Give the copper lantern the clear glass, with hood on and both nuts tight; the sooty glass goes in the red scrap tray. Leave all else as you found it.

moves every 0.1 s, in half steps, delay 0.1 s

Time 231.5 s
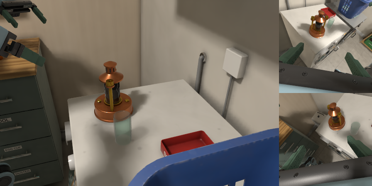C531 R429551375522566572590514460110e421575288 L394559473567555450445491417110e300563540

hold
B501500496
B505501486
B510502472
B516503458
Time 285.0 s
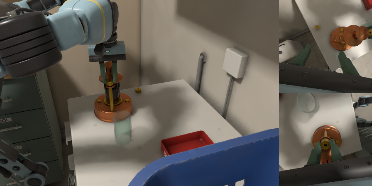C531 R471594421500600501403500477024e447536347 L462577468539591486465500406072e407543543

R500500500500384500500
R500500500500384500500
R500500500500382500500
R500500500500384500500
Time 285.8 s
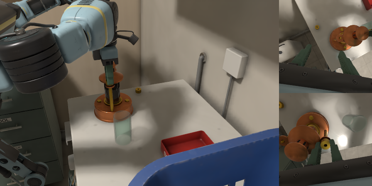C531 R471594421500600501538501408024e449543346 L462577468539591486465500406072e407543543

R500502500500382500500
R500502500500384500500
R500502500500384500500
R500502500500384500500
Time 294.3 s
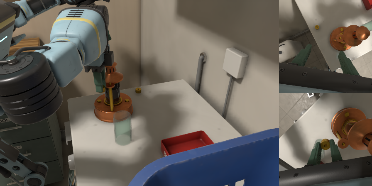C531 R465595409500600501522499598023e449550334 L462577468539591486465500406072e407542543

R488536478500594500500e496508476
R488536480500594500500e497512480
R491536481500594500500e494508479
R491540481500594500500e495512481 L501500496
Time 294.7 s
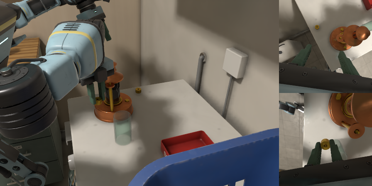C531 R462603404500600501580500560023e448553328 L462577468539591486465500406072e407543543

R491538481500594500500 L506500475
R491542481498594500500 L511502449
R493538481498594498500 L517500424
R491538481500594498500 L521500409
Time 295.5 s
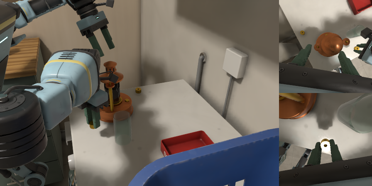C531 R459621396500600500571500430023e446560320 L468577443539591486465500406072e425537524

R495546495500532500500 L506498477
R500532498500510500500 L501500494500500500500
R500524500
R500518502
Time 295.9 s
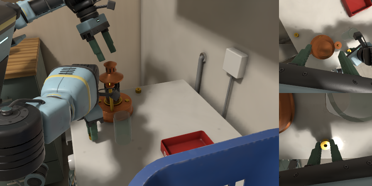C531 R458631395500600500550500413023e445565319 L470577436539591486465500406072e429537518

R500510500
R500504500
hold
hold
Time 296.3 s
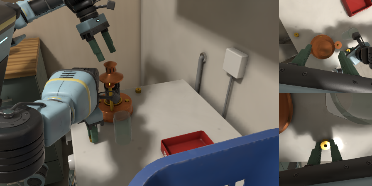C531 R458633395500600500550500413023e445566319 L469577436539591486465500406072e429537518

R500504500500500500511 L511504496
L521512492
L517522493
L508532497
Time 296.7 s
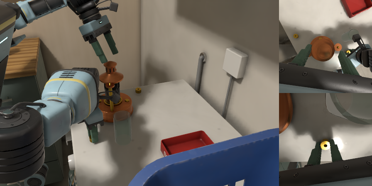C531 R458633395500600500550500413023e445566319 L472579435539591486465500406072e429537517

L500536500
L498538502
L500530500
R500496500 L500522500500500498464
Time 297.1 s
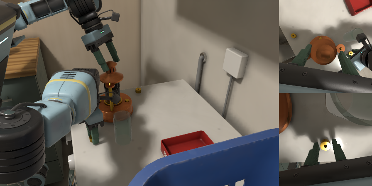C531 R458633395500600500550500413034e445567319 L473587435539591486465500406072e431541517

R500478500
R500454502500500498538 L500504500
R503430508507496491500
R505414515513492483500
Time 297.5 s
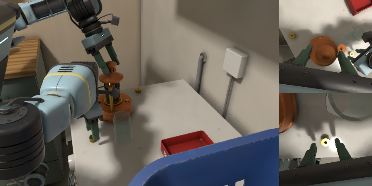C531 R458626395502600501550500414055e445564319 L473589435540591486465500406060e431543517

R508404521520490474500e488452478
R509400527523488468500e485450474
R509398529524486465500
R509406527523486468500 L500496500
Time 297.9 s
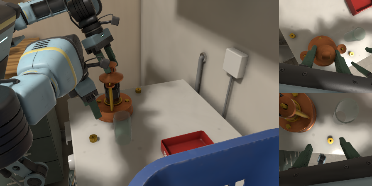C531 R459605400522596517558502418072e443554314 L473589435540591486465500406045e431543517

R508424521516490473500 L500482500
R505448515511494482500 L500466500
R503472508507496491500 L500462502
R502492502 L500466500
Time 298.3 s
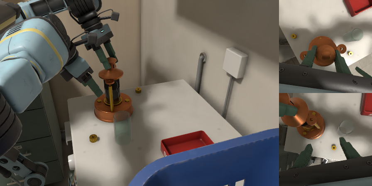C531 R460590404536588530563500423072e440549311 L473584435540591486465500406045e430541517

L500478500
L500490500
L500498500
hold
L501498504
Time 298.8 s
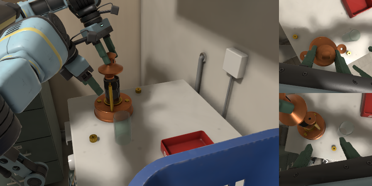C531 R461590404536588530564500423072e440549311 L473581435540591486465500406045e430539517

L511498527
R501500504 L521498553e478506538
R508500525 L530496580e467506553
R517500550 L537494597
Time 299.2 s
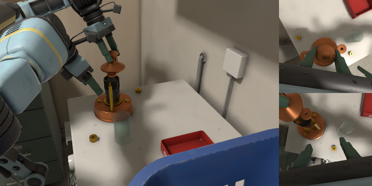C531 R461590404536588530564500423072e440549311 L475581441540591486465500406045e428540521

R525500573e531490572 L538496603500500502500
R532500588500500498500e531486586 L537496597
R532500592 L530496576
R529500586 L519496551
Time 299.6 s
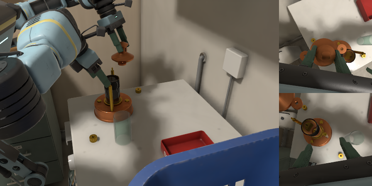C531 R466590419536588530564500423072e446547326 L482580462539591485465500406045e419543533

R524500567 L509498527
R516498546
R508500521
hold
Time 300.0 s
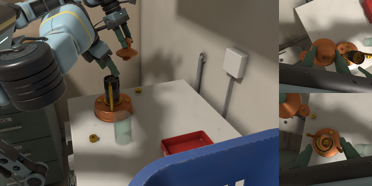C531 R471590435537588530564500423072e450547341 L485579469539591486465500406045e416544536

R500500500
hold
R500504500
R501524506
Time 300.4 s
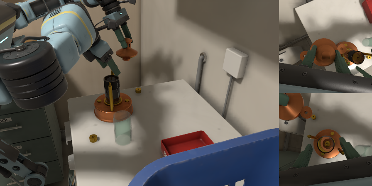C531 R471590435537588530564500423072e450547342 L485579469539591486465500406045e416544536

R504546510502500500500
R503554508
R500550502
R500538500
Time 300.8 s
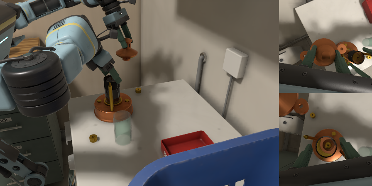C531 R472599437537588531564500423072e450552343 L485579469539591486465500406045e416544536

R500528500 L500498500
R500514500
hold
hold
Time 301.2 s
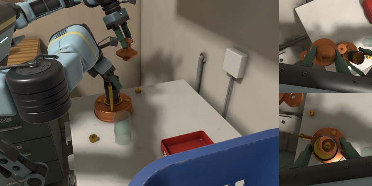C531 R472604437537588531564500423072e451556343 L485579469539591486465500406045e416544536

R500500500500500500479
hold
hold
hold
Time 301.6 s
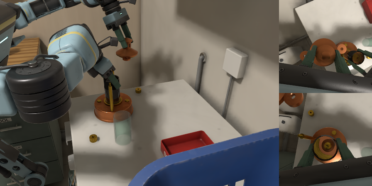C531 R472604437537588531564500423055e451556343 L485579469539591486465500406045e416544536

R500488500
R500468500
R500444500e497466496
R500428500e495456497
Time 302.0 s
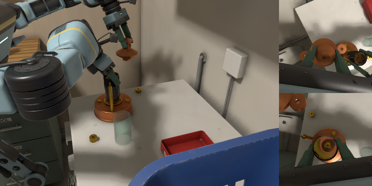C531 R472600437537588531564501423055e451554343 L485579469539591486465500406045e416544536

R517430491500502500500e495462495
R545452478500508500500e494474491
R569482466500514502500
R584502457500516500500
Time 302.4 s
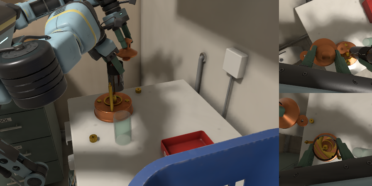C531 R478587434538588530560501420055e450547341 L485579469539591486465500406045e416545536

R587524452498516502500
R589520454498516500500
R587518452498518500500
R584518447498518500500
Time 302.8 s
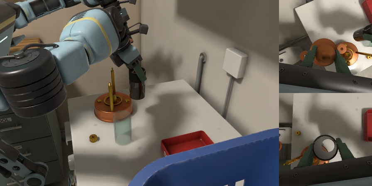C531 R498591424540589524550501414055e450549339 L485579469539591486465500406045e416544536

R580518437500518500500
R573516428500518498500
R565514420500518498500
R555512417500518500500
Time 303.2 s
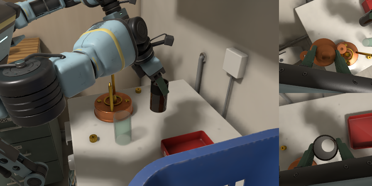C531 R515595410543589518538500407055e450553336 L485579469539591486465500406045e416544536

R550512412500518500500
R545510409500518498500
R543510407500518498500
R541510410498516498500
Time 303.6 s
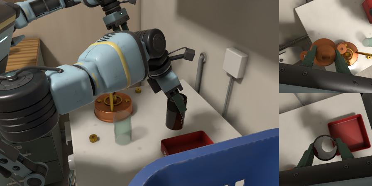C531 R526598391545588512525500403055e448555330 L485579469539591486465500406045e416544536

R535508423500514498500
R527504445500510498500
R517500467500506498500
hold
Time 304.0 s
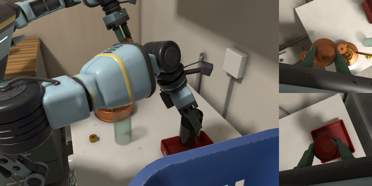C531 R534600376547588507516500401055e447556325 L485579469539591486465500406045e416544536

R500500498
hold
hold
R494518499
R487538498e495510485
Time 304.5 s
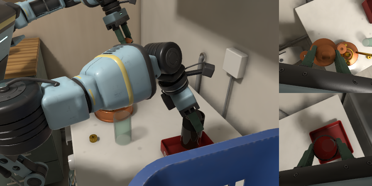C531 R534600375547588507515500401055e447557324 L485579469539591486465500406045e416544536

R489546498
R496538499
R498532500
R500532500
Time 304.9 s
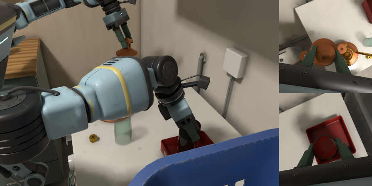C531 R532608375547588507515500401055e446560322 L485579469539591486465500406045e416545536

R500526500
R500520500500500500517
hold
hold
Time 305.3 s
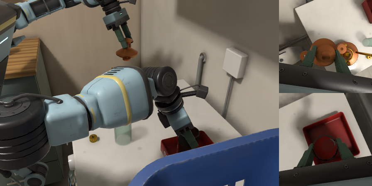C531 R533614375547588507515500401055e446563323 L485579469539591486465500406045e416545536

R498500500
hold
hold
R500496498
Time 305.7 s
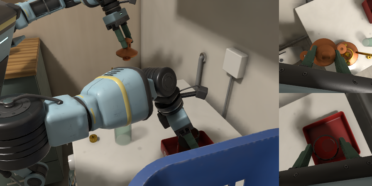C531 R532614375547588507515500401072e446563322 L485579469539591486465500406045e416545536

R500480498
R500460500
R500440502
R496430503
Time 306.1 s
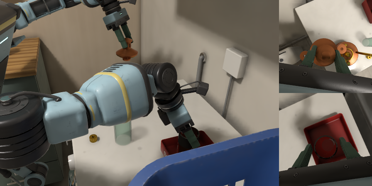C531 R532610375547588507515500401072e446561322 L485579469539591486465500406045e416545536

R475438510500498500500
R451458521500494502500
R430484530500490502500
R415506535498490502500
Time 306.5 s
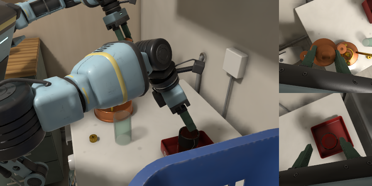C531 R527598377547588508517500402072e445555320 L485579469539591486465500406045e416545536

R409516538499490504500e487494474
R409518538501488504500
R411516538501488504500
R409518538499488504500
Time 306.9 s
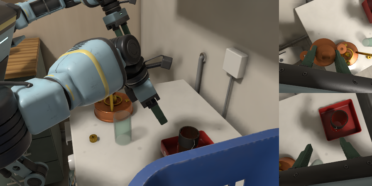C531 R508599385545589511525500403072e442554313 L485579469539591486465500406045e416545536

R411516538500488502500
R419516534500490502500
R438512527500492502500
R456508518500494502500e500496502
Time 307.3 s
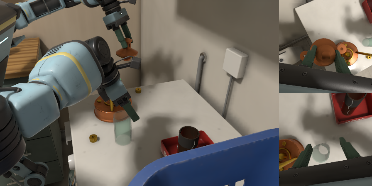C531 R488603392542589515533500406072e441555311 L485579469539591486465500406045e416545536

R477504510
hold
hold
hold
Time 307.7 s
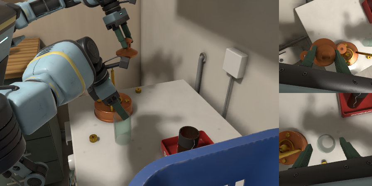C531 R482604395541590516536500407072e441555311 L485579469539591486465500406045e416544536

R505518503
R509538505
R507544503
R502540502
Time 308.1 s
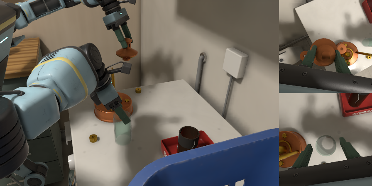C531 R484610395541590516536500407072e442557312 L485579469539591486465500406045e416544536

R500532502500498500500
R498522500
R500510500
hold
